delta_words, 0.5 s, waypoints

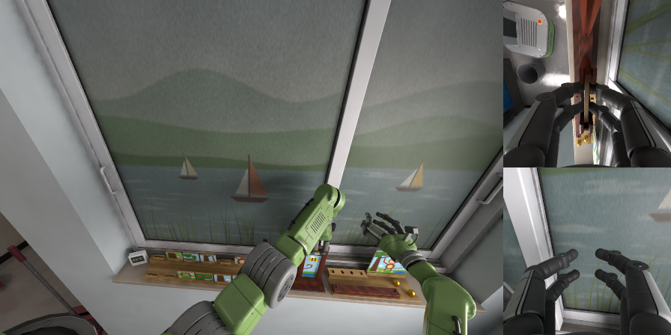R 450 457 471, -5 0 100, 100 0 5, 25, tips 19 -21 146, 18 20 146, -18 20 146, -18 -20 147. L 253 589 454, 0 100 3, 8 -3 100, 1, tips 18 8 147, 18 -10 147, -18 -10 146, -18 8 147. Base. Camera 1719, 0 45 89, 100 0 0

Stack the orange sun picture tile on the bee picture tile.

R right 0 tipaway 0 close 1t500500500i500500500m500500500r500500500 L down 4 tipaway 0 close 1t500497499i500505498m500505498r500495498 B500500500
